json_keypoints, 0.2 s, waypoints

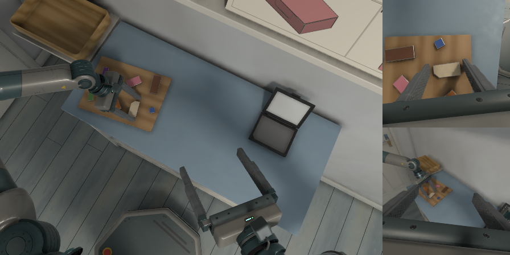R 467 41 411, 39 81 -45, 85 -50 -17, 128. L 502 409 30, 20 -38 -90, -88 -47 0, 77. Base. Camera 368 23 1045, 20 17 -97, 64 -77 0
{"right": {"points": [420.4, -56.0, 464.8, 404.2, 77.9, 423.7, 529.7, 3.5, 398.5]}, "left": {"points": [477.6, 454.6, 138.3, 459.0, 385.9, 30.2, 544.7, 431.6, 30.0]}, "base": [0.0, 0.0, 0.000]}

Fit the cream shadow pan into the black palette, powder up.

{"right": {"points": [420.4, -56.1, 464.6, 404.3, 77.8, 423.6, 529.8, 3.4, 398.5]}, "left": {"points": [477.7, 454.8, 138.6, 468.0, 391.3, 30.4, 535.4, 426.5, 30.4]}, "base": [-0.3, 0.0, 0.000]}
